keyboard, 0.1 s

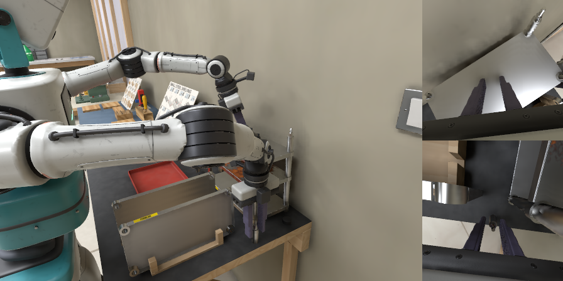R 104 535 589, 1 100 0, 88 -1 47, 34. L 109 334 828, 35 94 2, 6 0 -100, 34. Base. Camera 582, -2 38 92, 100 5 0

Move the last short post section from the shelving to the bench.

R> r13
